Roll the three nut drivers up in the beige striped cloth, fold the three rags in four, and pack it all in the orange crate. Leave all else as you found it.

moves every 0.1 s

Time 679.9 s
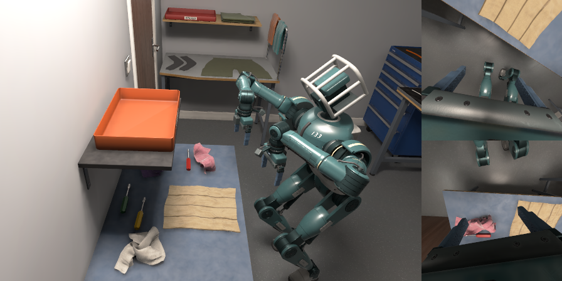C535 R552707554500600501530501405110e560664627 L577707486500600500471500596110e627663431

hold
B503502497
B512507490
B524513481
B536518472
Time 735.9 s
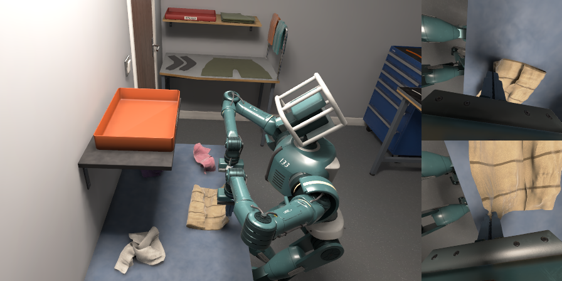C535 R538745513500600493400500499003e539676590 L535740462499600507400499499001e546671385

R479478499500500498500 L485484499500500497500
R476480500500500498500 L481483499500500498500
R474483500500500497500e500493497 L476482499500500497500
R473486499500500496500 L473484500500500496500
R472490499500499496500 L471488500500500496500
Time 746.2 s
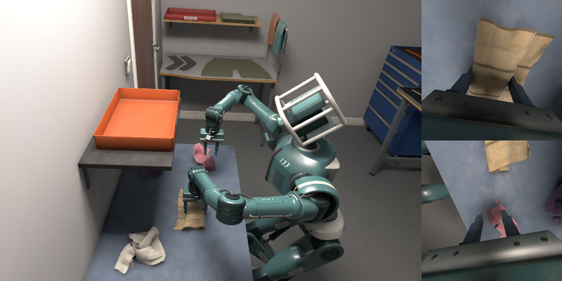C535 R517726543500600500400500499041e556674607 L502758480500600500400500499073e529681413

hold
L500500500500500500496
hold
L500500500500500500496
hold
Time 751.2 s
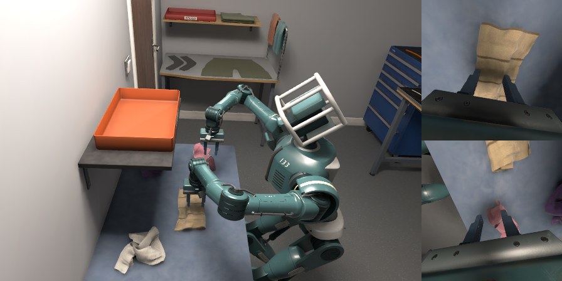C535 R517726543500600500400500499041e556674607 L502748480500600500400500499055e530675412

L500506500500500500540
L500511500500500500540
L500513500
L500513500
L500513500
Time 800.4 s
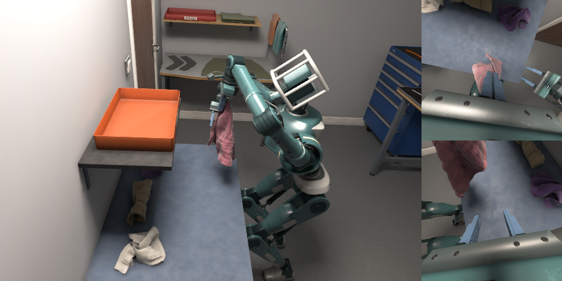C535 R524716588484576437401487510051e574686684 L524662541479598500499500600002e561638476

hold
hold
hold
hold
hold
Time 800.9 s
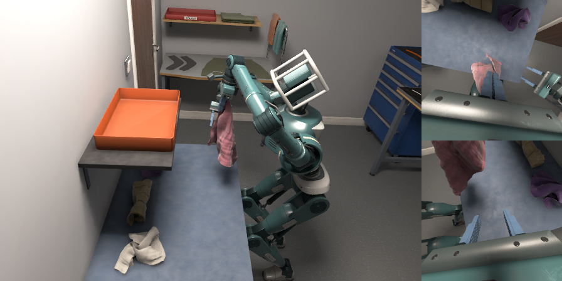C535 R524716588484576437401487510051e574686684 L524662541479598500499500600002e561638476

hold
hold
hold
hold
hold
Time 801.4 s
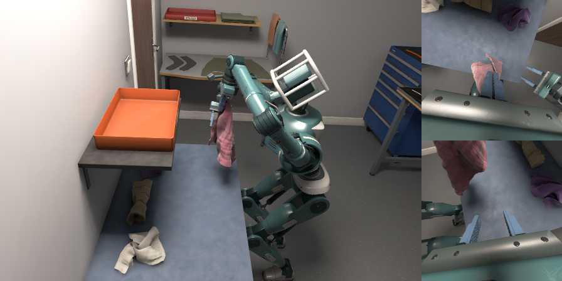C535 R524716588484576437401487510051e574686684 L524662541479598500499500600002e561638476

hold
hold
hold
hold
hold
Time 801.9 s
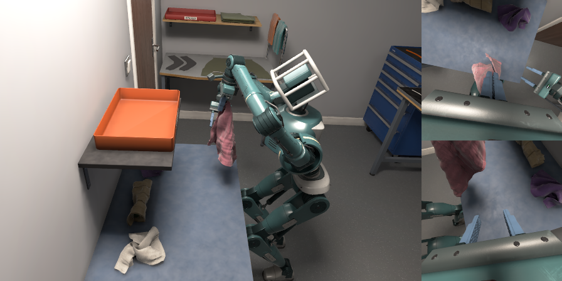C535 R524716588484576437401487510051e574686684 L524662541479598500499500600002e561638476

hold
hold
hold
hold
hold
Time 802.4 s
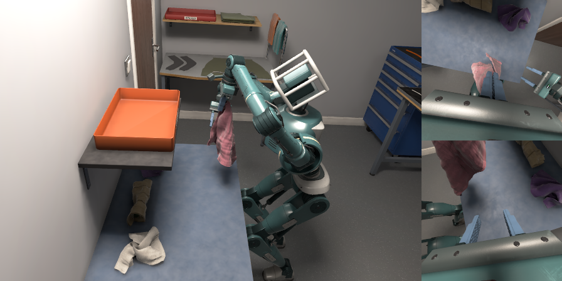C535 R524716588484576437401487510051e574686684 L524662541479598500499500600002e561638476

hold
hold
hold
hold
hold
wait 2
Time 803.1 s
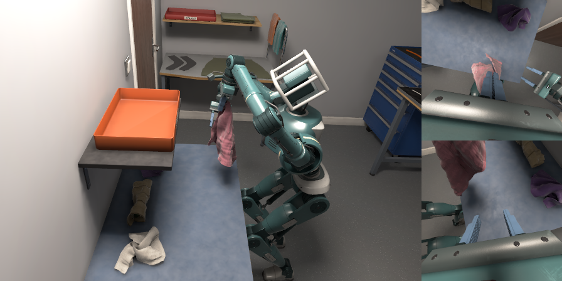C535 R524716588484576437401487510051e574686684 L524662541479598500499500600002e561638476

hold
hold
hold
L500500500502492500500
L500500500503484500500e506495500
L500499500504482500500
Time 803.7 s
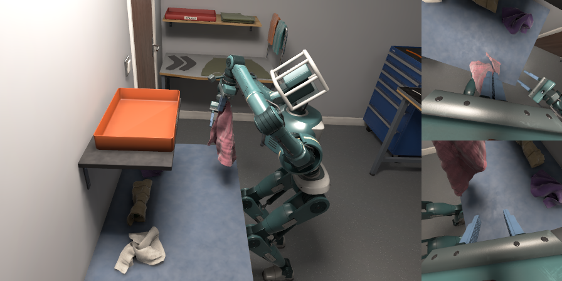C535 R524716588484576437401487510051e574686684 L524663541479598500484497599002e562637476

L500499500504482500500
L500500499504482500500
L500500500504482500500
L500500500504482501500
L500500500504482501500
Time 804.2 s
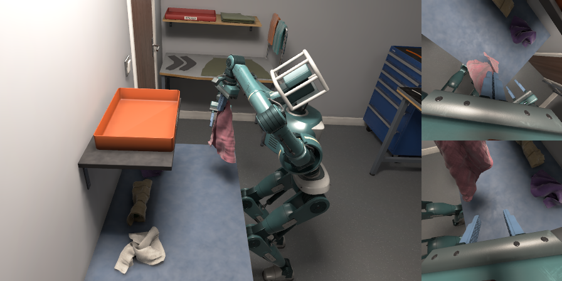C535 R524716588484576437401487510051e574686684 L524662541479598500451489586002e564635476

L500500500504482500500e506495501
L500500500504482500500
L500500500504482500500
L500500500504482500500
L500499500504483500500
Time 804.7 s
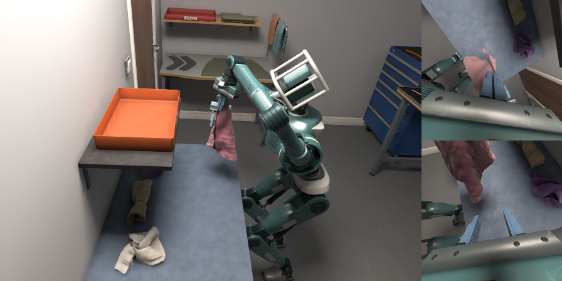C535 R524716588484576437401487510051e574686684 L524662541479598500424484563002e567633477

L500499500504483500500
L500500500504482500500
L500500500504482500500e507495502
Re501496500 L500500500504482500500
L500500500504482500500
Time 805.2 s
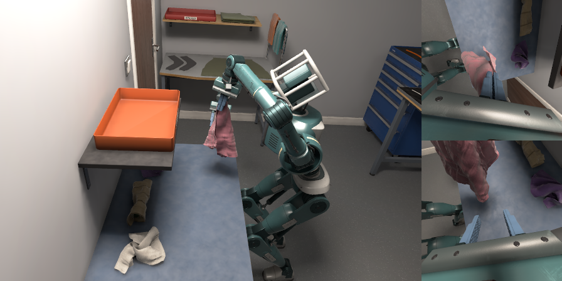C535 R524716588484576437401487510051e574686684 L524662541479598500407481533002e569631478

L500500499504482501500
L500500500504482501500
L500500500504482500500
L500500500504482500500
L500499500504482500500
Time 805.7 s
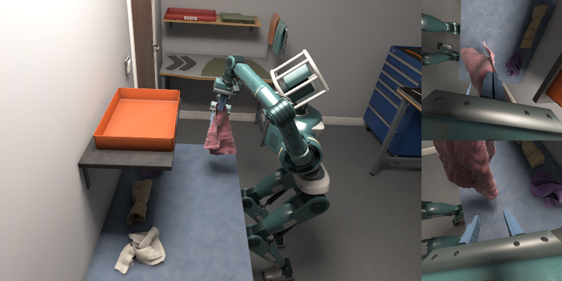C535 R524716588484576437401487510051e574685684 L524662541479598500402479497002e572629478

L500500500504482500500e507495503
L500500500504482500500
L500500500504482500500
L500500500504482500500
R500500499499500500500 L500499500504483500500
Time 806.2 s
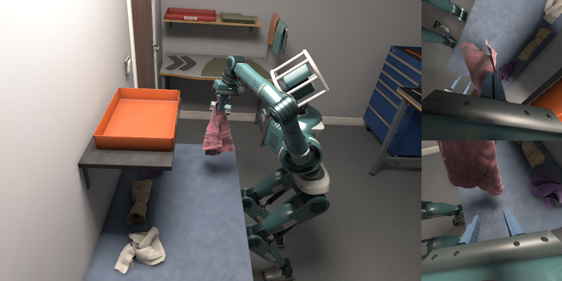C535 R524716588484576437401487510051e574685684 L524663541479598499408480466002e574627479

R503497495497499499500 L500499500504483501500
R505494491494498499497 L500500500504482501500
R506493489493498499500 L500500500504482500500e507495504
R507493488493498498500 L500500500504482500500
R507493488493497498500 L500500500504482500500e502499501
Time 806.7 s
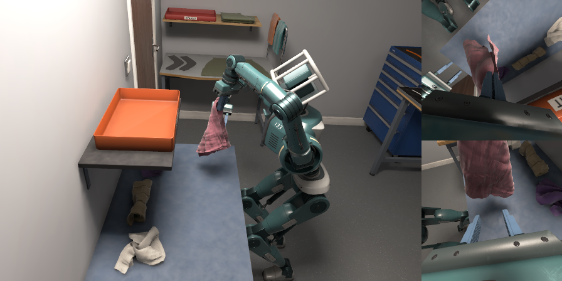C535 R527713583488568428401491508048e574686684 L524662541479598500428484432002e578625481

R506493488493497498500 L500500499504482500500e497502498
R506493488493498498500 L500500499504482500500
R507493488493498498496 L500500500504482500500e499501500
R507494488493498498500 L500500501504482500500
R506494488493498498500 L500500500504483500500e499500500
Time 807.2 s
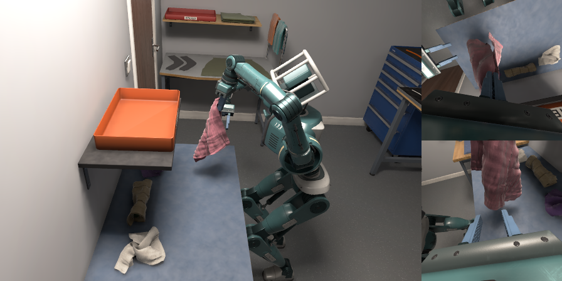C535 R530709577493559420400495505044e573688684 L524662541479598499453490413002e577625481

R506493488493498498500 L500500500504482500500
R507492489493498498500 L500500500504482500500e499501499
R507492489493497499500 L500500501504482501500
R506493489493497498497 L500500500504482500500
R506493488493498498500 L501500500504482500500e498501499
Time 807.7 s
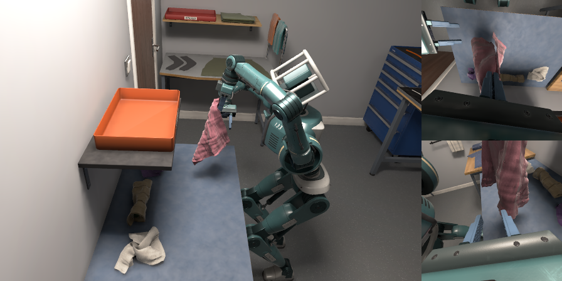C535 R534705570499547412400499500041e571690683 L524662541479598500489497401002e577625481

R506494489493498499500 L500500500504484500500
R504496493 L499500499502490500500
hold
hold
hold
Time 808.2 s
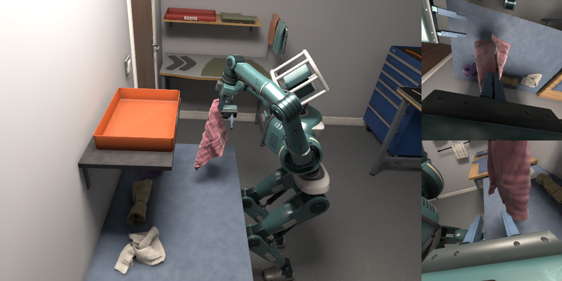C535 R535703567501543410400500499041e569690682 L524662541479598499501499400002e577625481

hold
hold
hold
hold
hold
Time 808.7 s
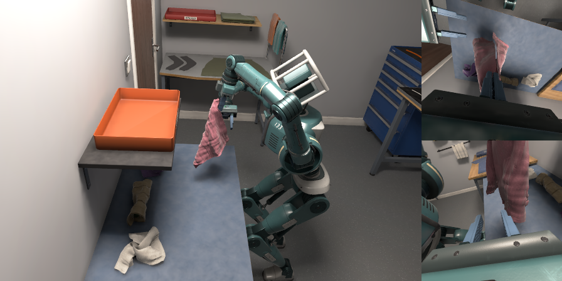C535 R535703567501543410400500499041e569691682 L524662541479598499501499400002e577625481

hold
hold
hold
hold
hold
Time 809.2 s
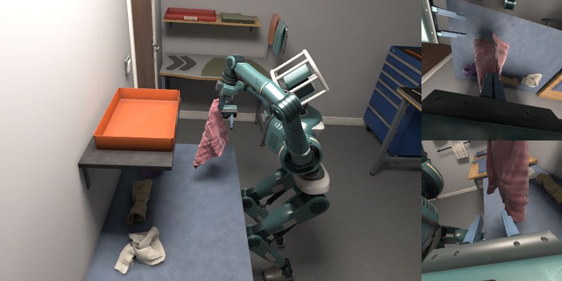C535 R535703567501543410400500499041e570691682 L524662541479598499501499400002e577625481

hold
hold
hold
hold
hold
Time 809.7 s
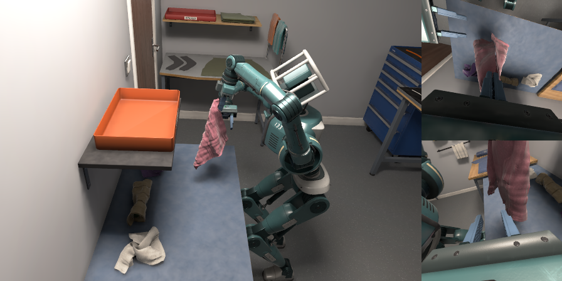C535 R535703567501543410400500499041e570691682 L524662541479598499501499400002e577625481

hold
hold
hold
hold
hold
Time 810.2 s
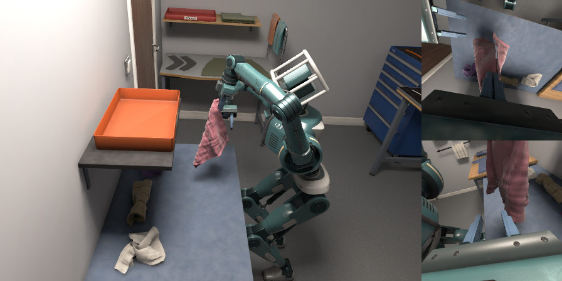C535 R535703567501543410400500499041e570691682 L524662541479598499501499400002e577625481

hold
hold
hold
hold
hold
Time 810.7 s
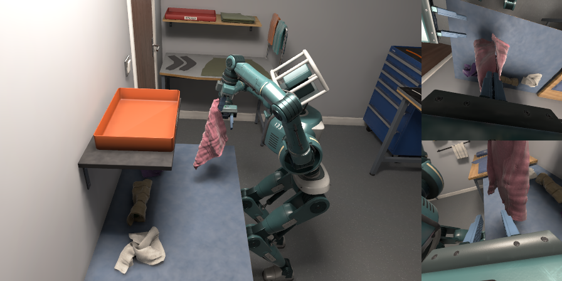C535 R535703567501543410400500499041e570691682 L524662541479598499501499400002e577625481

hold
hold
hold
hold
hold
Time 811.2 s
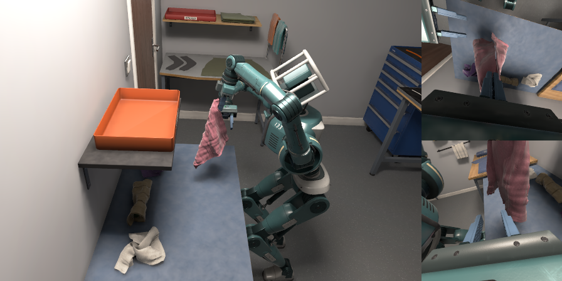C535 R535703567501543410400500499041e569691682 L524662541479598499501499400002e577625481

hold
hold
hold
hold
hold
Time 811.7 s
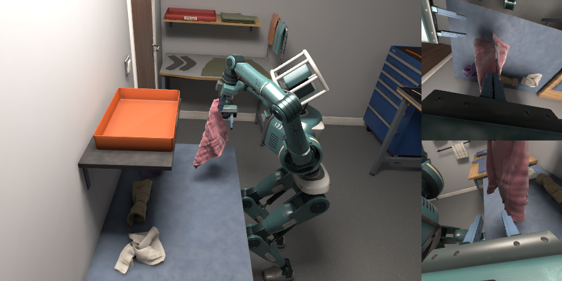C535 R535703567501543410400500499041e570691682 L524662541479598499501499400002e577625481

hold
hold
hold
hold
hold
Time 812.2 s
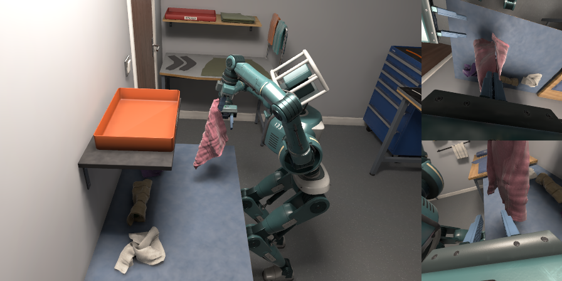C535 R535703567501543410400500499041e570691682 L524662541479598499501499400002e577625481

hold
hold
hold
R502498492499505500500
R503496484498510500497
R503495481498512500500 L501500500
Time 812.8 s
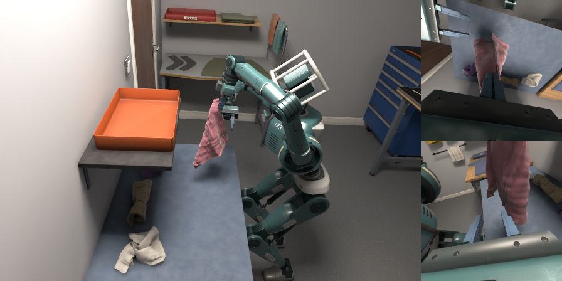C535 R536703564494542409400500506039e569689682 L524662541479598499501499400002e577625481

R502496481498512500500
R501497481498511500500
R500499482498510500500e490473488
R500501482498508500500
R499502481499507500500
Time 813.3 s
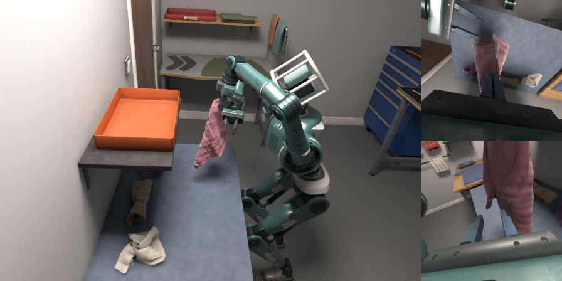C535 R536702554477539411403500525038e563677676 L524663541479598499501499400002e577626481

R497503480
R495504481499502500500
R496504488
hold
hold
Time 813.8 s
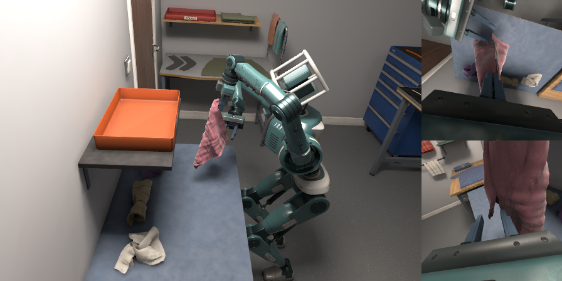C535 R534703545473537411404500530038e554679669 L524662541479598499501499400002e577626481

R498501495500500500496
R497504489500500500494e490499490
R496505487e488502487
R497503489
R498502493
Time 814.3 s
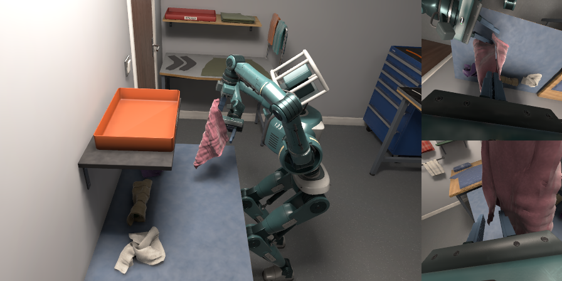C535 R533705540473537411404500530032e550681664 L524662541479598499501499400002e577625481

hold
hold
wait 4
R500500500500500500468
hold
hold
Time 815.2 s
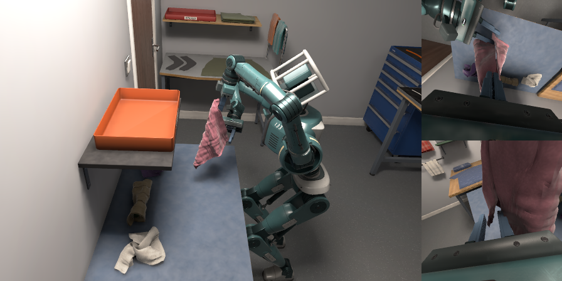C535 R533705540472537411405500530022e549681664 L524662541479598499501499400002e577625481

hold
hold
hold
hold
hold
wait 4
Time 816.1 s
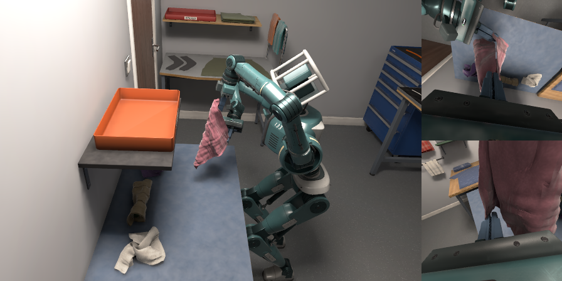C535 R533705540472537411405500530002e549681664 L524662541479598499501499400002e577625481

R498501510505499500500 L498499500501496500500
R497501521510498499500 L497499500502493499500
R496498525511498499500 L498500499502492499500
R495497525511498500500 L497501498501492500500
R495497526511498500500e519487512 L497502497501492500500
